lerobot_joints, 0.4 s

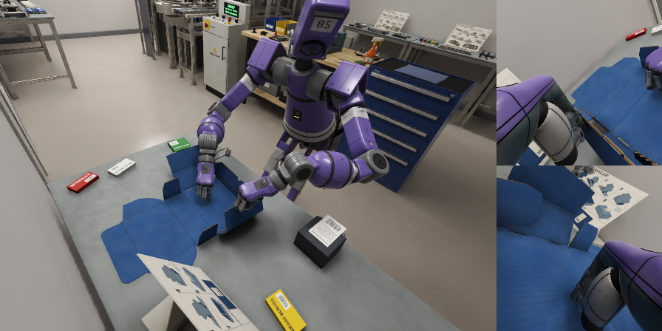R joints 64 25 -47 88 43 -44 -1, 597 -15 15, 22 20 -95, 71 63 30, 0, tips 21 44 80, 17 47 124, 6 43 75, -10 40 66. L joints 78 47 -47 96 61 -52 6, 620 170 135, 21 -15 -97, -83 49 -25, 0, tips 21 -44 80, 17 -47 124, 6 -44 74, -10 -40 67. Torso joints 411. Base. Camera 1041 478 739, -63 -45 -63, -65 76 10
{"right_j1.pos": 64.4, "right_j2.pos": 24.8, "right_j3.pos": -46.9, "right_j4.pos": 88.1, "right_j5.pos": 43.1, "right_j6.pos": -43.6, "right_j7.pos": -0.8, "right_grip.pos": 0, "right_thumb_x.pos": 20.9, "right_thumb_y.pos": 44.2, "right_thumb_z.pos": 80.4, "right_index_x.pos": 17.4, "right_index_y.pos": 46.7, "right_index_z.pos": 124.0, "right_middle_x.pos": 6.1, "right_middle_y.pos": 43.5, "right_middle_z.pos": 74.6, "right_ring_x.pos": -10.0, "right_ring_y.pos": 40.1, "right_ring_z.pos": 66.2, "left_j1.pos": 78.0, "left_j2.pos": 47.0, "left_j3.pos": -46.7, "left_j4.pos": 95.8, "left_j5.pos": 61.0, "left_j6.pos": -51.7, "left_j7.pos": 6.1, "left_grip.pos": 0, "left_thumb_x.pos": 20.7, "left_thumb_y.pos": -43.9, "left_thumb_z.pos": 80.2, "left_index_x.pos": 17.4, "left_index_y.pos": -46.8, "left_index_z.pos": 124.2, "left_middle_x.pos": 5.8, "left_middle_y.pos": -43.5, "left_middle_z.pos": 74.1, "left_ring_x.pos": -10.4, "left_ring_y.pos": -40.2, "left_ring_z.pos": 66.5, "t1.pos": 410.5, "forward.pos": 0.0, "left.pos": 0.0, "turn_left.pos": 0.0}

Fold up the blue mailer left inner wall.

{"right_j1.pos": 64.3, "right_j2.pos": 24.0, "right_j3.pos": -47.6, "right_j4.pos": 85.8, "right_j5.pos": 42.9, "right_j6.pos": -43.0, "right_j7.pos": -1.5, "right_grip.pos": 0, "right_thumb_x.pos": 20.9, "right_thumb_y.pos": 44.3, "right_thumb_z.pos": 80.8, "right_index_x.pos": 14.4, "right_index_y.pos": 61.4, "right_index_z.pos": 128.0, "right_middle_x.pos": 6.1, "right_middle_y.pos": 43.5, "right_middle_z.pos": 74.6, "right_ring_x.pos": -10.0, "right_ring_y.pos": 40.2, "right_ring_z.pos": 66.3, "left_j1.pos": 84.2, "left_j2.pos": 47.8, "left_j3.pos": -45.2, "left_j4.pos": 86.8, "left_j5.pos": 78.8, "left_j6.pos": -57.3, "left_j7.pos": -15.4, "left_grip.pos": 0, "left_thumb_x.pos": 21.3, "left_thumb_y.pos": -44.4, "left_thumb_z.pos": 80.1, "left_index_x.pos": 17.3, "left_index_y.pos": -47.8, "left_index_z.pos": 124.2, "left_middle_x.pos": 5.7, "left_middle_y.pos": -43.5, "left_middle_z.pos": 74.0, "left_ring_x.pos": -10.4, "left_ring_y.pos": -40.2, "left_ring_z.pos": 66.5, "t1.pos": 410.0, "forward.pos": 0.0, "left.pos": -0.2, "turn_left.pos": 0.0}
